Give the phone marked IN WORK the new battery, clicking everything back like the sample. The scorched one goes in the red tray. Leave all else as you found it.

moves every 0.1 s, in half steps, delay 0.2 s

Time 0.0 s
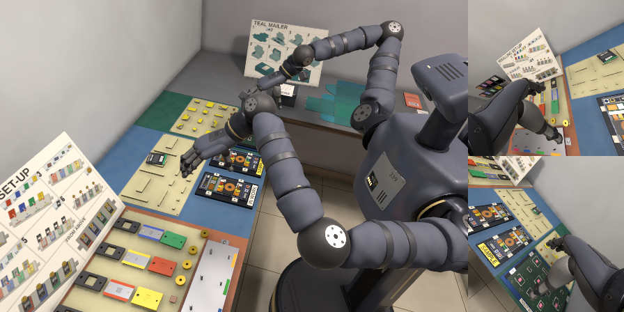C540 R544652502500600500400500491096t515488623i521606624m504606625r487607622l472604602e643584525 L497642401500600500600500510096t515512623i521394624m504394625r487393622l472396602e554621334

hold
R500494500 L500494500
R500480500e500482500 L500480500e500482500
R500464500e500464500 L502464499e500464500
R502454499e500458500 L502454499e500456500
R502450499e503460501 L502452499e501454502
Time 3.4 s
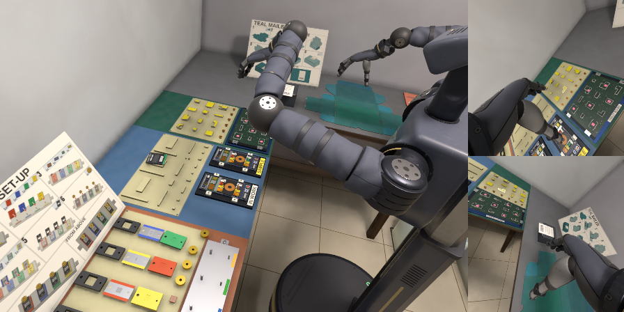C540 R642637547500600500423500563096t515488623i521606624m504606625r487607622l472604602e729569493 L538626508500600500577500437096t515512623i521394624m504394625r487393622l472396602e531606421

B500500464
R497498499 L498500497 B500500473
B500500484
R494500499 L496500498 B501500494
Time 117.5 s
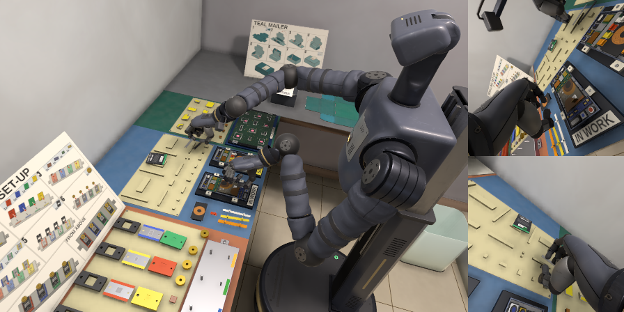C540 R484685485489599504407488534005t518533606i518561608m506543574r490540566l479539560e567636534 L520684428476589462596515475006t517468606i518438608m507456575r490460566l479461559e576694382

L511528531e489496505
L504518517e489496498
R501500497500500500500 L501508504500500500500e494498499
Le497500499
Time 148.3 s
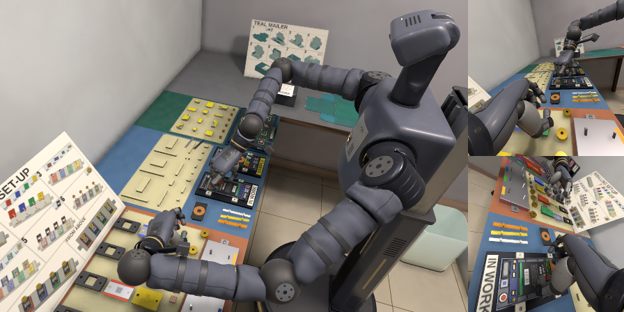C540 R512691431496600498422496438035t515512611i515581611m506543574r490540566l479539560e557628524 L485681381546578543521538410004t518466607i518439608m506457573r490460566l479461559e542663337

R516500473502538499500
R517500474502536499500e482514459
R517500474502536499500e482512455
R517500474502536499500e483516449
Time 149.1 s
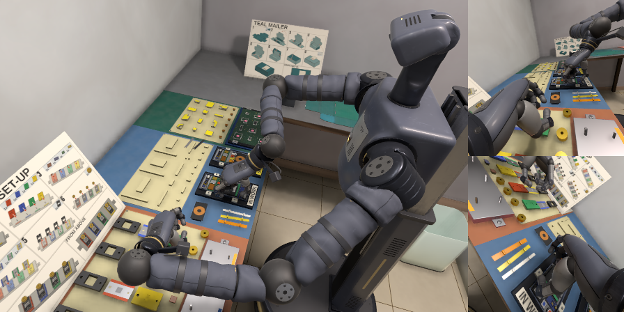C540 R518690420497600501401498486035t515512611i515581611m506543574r490540566l479539560e551636504 L485681381546578543521538410004t518466607i518439608m506457573r490460566l479461559e542663337

R516502473502536499500e497530437
R515510476502532499500e505546443
R514522481502526499500e509542453
R505530489503516501500e508530473
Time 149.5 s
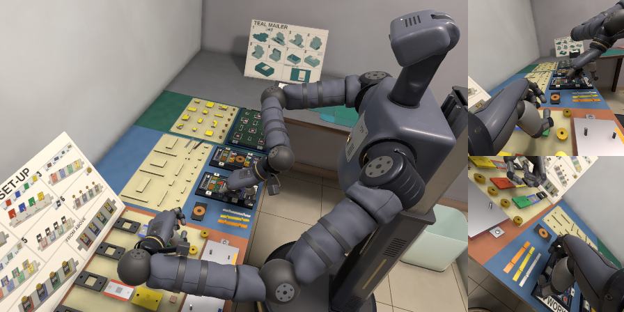C540 R522691415499600502401499513035t515512611i515581611m506543574r490540566l479539560e550643492 L485681380546578543521538410004t518466607i518439608m506457573r490460566l479461559e542663337

R501532497e511528491
R500520500500500500500e509522499
R501506502
hold
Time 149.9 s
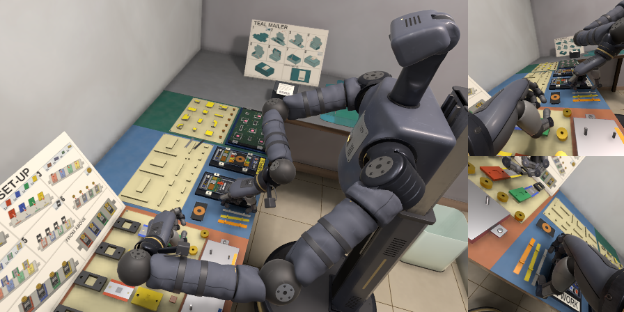C540 R522697413499600503402499520035t515512611i515581611m506543574r490540566l479539560e552649488 L485681381546578543521538410004t518466607i518439608m506457573r490460566l479461559e542663337

hold
R502504499
R502510499
R502512499
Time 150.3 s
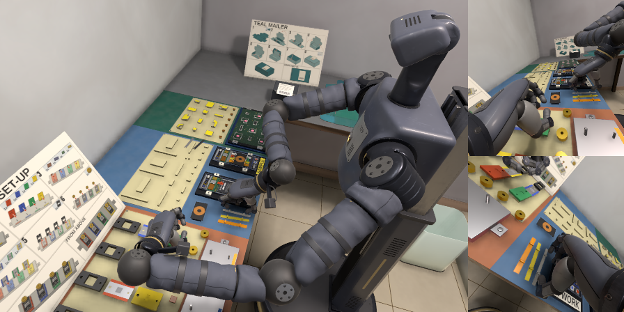C540 R523698413499600503402498520035t515512611i515581611m506543574r490540566l479539560e552649488 L485681381546578543521538410004t518466607i518439608m506457573r490460566l479461559e542663337

R502510499e507516500
Re507516500
hold
hold
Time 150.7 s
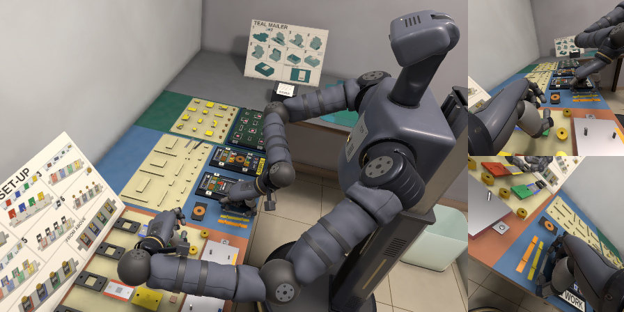C540 R523700413499600503402499520035t515513611i515581611m506543574r490540566l479539560e553652488 L485681381546578543521538410004t518466607i518439608m506457573r490460566l479461559e542663337

R500502500t501504496i501496497
R500504500t502510496i501493498
R500504500t500503500i500497500m500500499r500500499l500500499
R500504500t499502500i500497499m500500497r500500497l500500498
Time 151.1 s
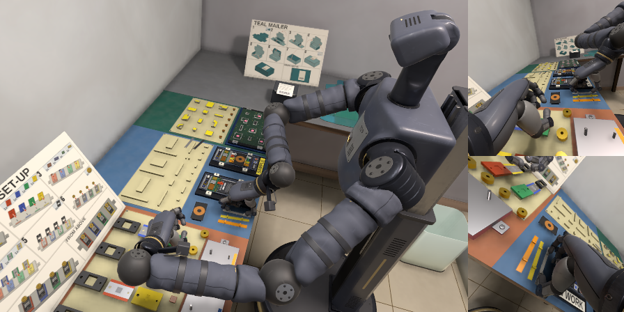C540 R523700413499600503402498520029t516517608i516578609m506543574r490540566l479539560e553652488 L485681381546578543521538410004t518466607i518439608m506457573r490460566l479461559e542663337

Rl500500497
R500502500499500498500t500502499m500500497r500500497
R500498500t501503500m500500497r500500497l500501498
R501492502m500500497l500501498
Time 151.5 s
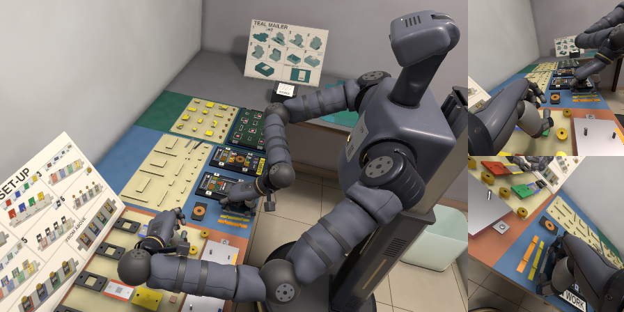C540 R523700413499600503402499520029t515516608i516577609m506543571r490540563l479539557e554652488 L485681381546578543521538410004t518466607i518439608m506457573r490460566l479461559e542663337

R501488502r500501498
R500486500t501504498i501496498
Rt501505498m500500498r499501498l500501499
Ri501495498m500501498l500501498
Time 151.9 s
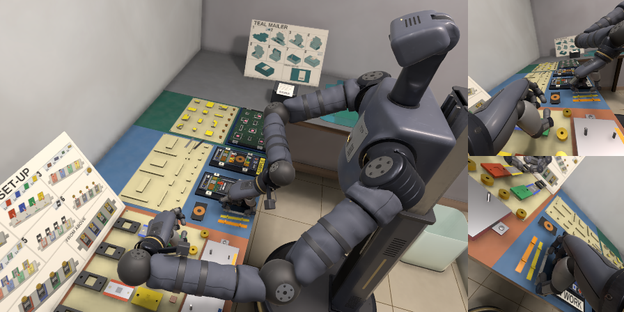C540 R523698413500600503402499520028t516517608i516577608m506544568r491541561l479540555e553652488 L485681381546578543521538410004t518466607i518439608m506457573r490460566l479461559e542663337

Rt500507497i501493498m500501498r500501498
Rt500508498i501492498m500501498r500501498l500501498
R500496500t500508498m500500497r500501498l500501498
R500486500t500506498i501493498r500501498
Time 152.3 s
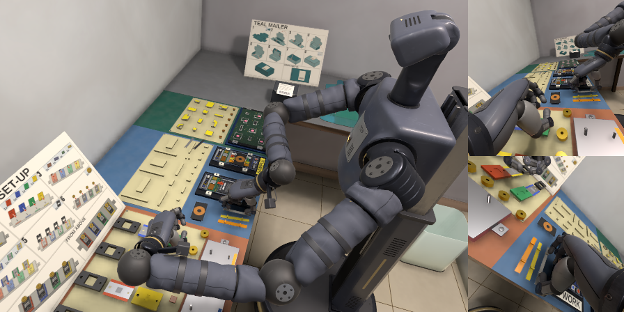C540 R523698413500600503402499520029t517517607i516577608m506545565r490542558l478541553e553652488 L485681381546578543521538410004t518466607i518439608m506457573r490460566l479461559e542663337

R499474506t500505498i501494498m500500498
R496468529
R490470557501502502500t499504499i500495499m500500501e500480553
R486482579t499503499r500500501e506482573
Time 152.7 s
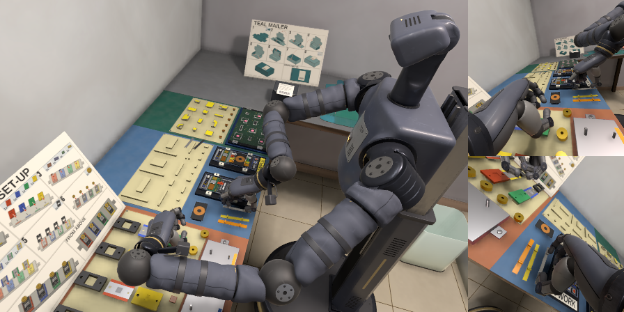C540 R522692417499600503402499520028t517518607i516578608m506545563r490543557l478542552e553650490 L485681380546578543521538410004t518466607i518439608m506457573r490460566l479461559e542663337

R486494591500502500500m500500502l501499501e515488584
R488500590t500503499r500499502e522492584
R487500578500502500500m500500502l501499501e523490574
R492504556l500500501
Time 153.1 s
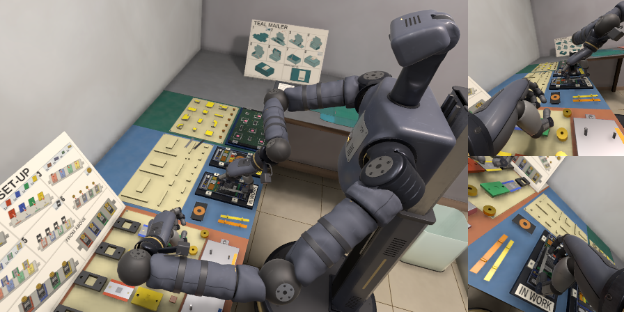C540 R519690434499600503402498521029t516517607i516577608m506545565r490542558l478541552e555647508 L485681381546578543521538410004t518466607i518439608m506457573r490460566l479461559e542663337

R495506532l500500501
R497506514
Ri501496499r500500501
Rm500499501
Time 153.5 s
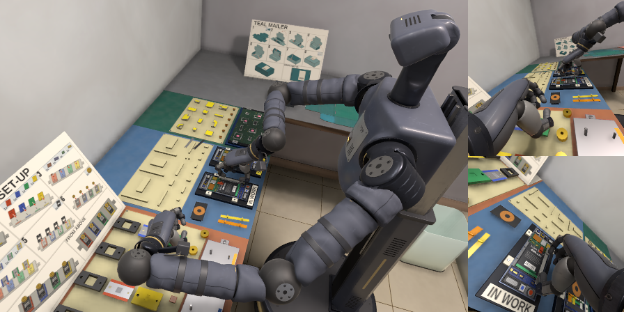C540 R518691443499600503402498522029t516517607i516577608m506544566r490542559l478541554e559646516 L485681381546578543521538410004t518466607i518439608m506457573r490460566l479461559e542663337

hold
hold
R500504500500502500500
R500510500501502502500
R500512500501502502500
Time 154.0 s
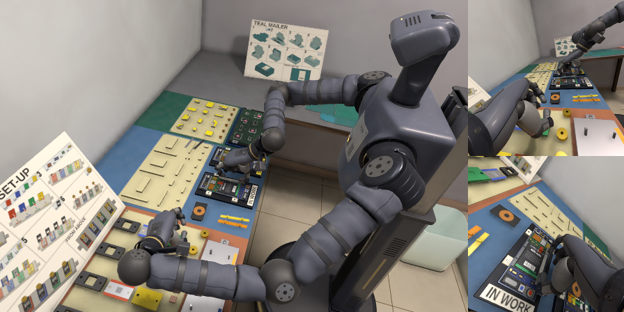C540 R518692443499600503402498522028t516518607i516577608m506544567r490542560l478541554e559646515 L485681381546578543521538410004t518466607i518439608m506457573r490460566l479461559e542663337

R502512499
R502512499500502500500
R502510499500504500500
R500506500
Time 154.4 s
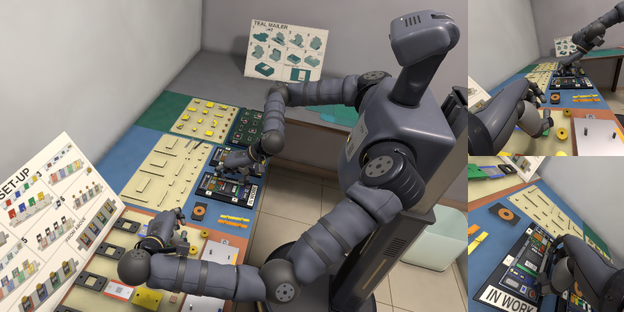C540 R518694443498600503403498523028t516518607i516577608m506543567r490542560l478541554e559648515 L485681381546578543521538410004t518466607i518439608m506457573r490460566l479461559e542663337

R500502500
hold
hold
hold
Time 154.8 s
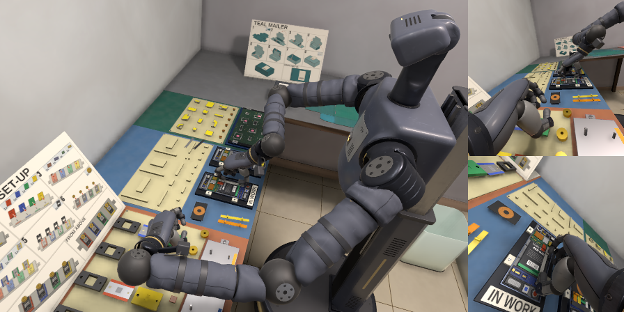C540 R518695443498600503403497525028t516518607i516577608m506543567r490542560l478541554e559648514 L485681381546578543521538410004t518466607i518439608m506457573r490460566l479461559e542663337

R500500500500502500500
R500500500500504500500
hold
hold
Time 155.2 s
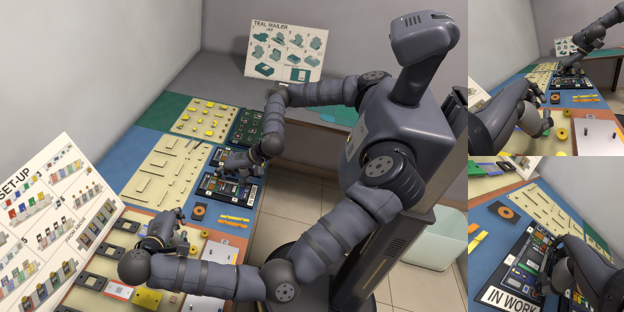C540 R518695443498600503403498526028t516518607i516577608m506543567r490542560l478541554e559649514 L485681381546578543521538410004t518466607i518439608m506457573r490460566l479461559e542663337

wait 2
Rt500501500i500498500
Rt500500501i500499500
Rt500498500i500502502
Rt500497501i500503505
